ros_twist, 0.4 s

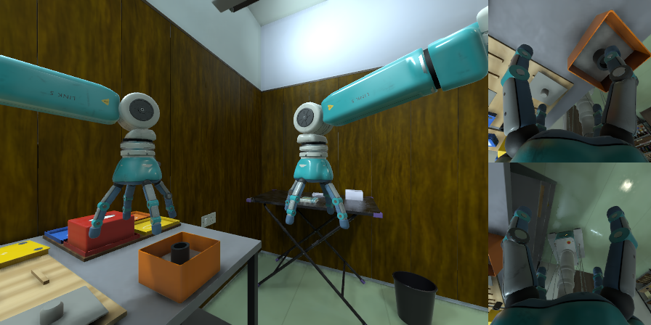R 594 -154 124, 0 2 -100, -83 -56 -1, 126, tips 0 -73 123, 72 0 123, 0 73 123, -72 0 123. L 543 209 125, 0 -2 -100, 77 -64 1, 126, tips 0 69 124, 71 0 123, 0 -71 123, -71 0 123. Base. Head 0 0. Camera 168 0 243, 100 0 0, 0 -100 0

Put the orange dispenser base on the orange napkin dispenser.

right_twist: {linear: {x: 0.000, y: 0.000, z: 0.000}, angular: {x: 0.00, y: 0.00, z: 0.00}}
right_gripper: {position: 0.126}
right_thumb: {thumb_x: 0.000, thumb_y: 0.000, thumb_z: 0.000}
right_index: {index_x: 0.000, index_y: 0.000, index_z: 0.000}
right_middle: {middle_x: 0.000, middle_y: 0.000, middle_z: 0.000}
right_ring: {ring_x: 0.000, ring_y: 0.000, ring_z: 0.000}
left_twist: {linear: {x: -0.079, y: 0.220, z: -0.018}, angular: {x: 0.00, y: -0.01, z: -0.56}}
left_gripper: {position: 0.126}
left_thumb: {thumb_x: 0.000, thumb_y: 0.005, thumb_z: -0.002}
left_index: {index_x: 0.000, index_y: 0.000, index_z: 0.000}
left_middle: {middle_x: 0.000, middle_y: 0.000, middle_z: 0.000}
left_ring: {ring_x: 0.000, ring_y: 0.000, ring_z: 0.000}
cmd_vel: {linear: {x: 0.000, y: 0.000}, angular: {z: 0.000}}
head: {pan: 0.00, tilt: 0.00}
